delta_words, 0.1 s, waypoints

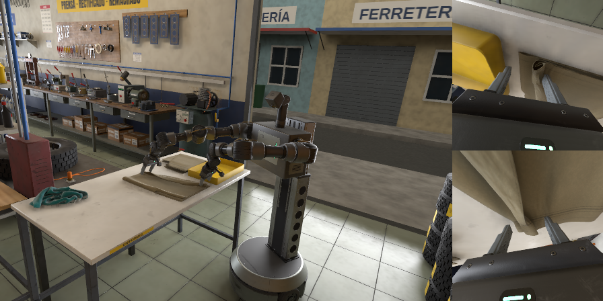R -494 728 1781, -40 90 16, -51 -7 -86, 68. L -86 718 1649, -23 89 41, -60 20 -77, 65. Base. Camera 757, 2 29 96, 100 -7 0

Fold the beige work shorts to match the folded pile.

R right 9 near 2 tipaway 0 open 3 L right 1 up 4 away 2 tipaway 7 cw 4 tipright 4 open 4 B500500500
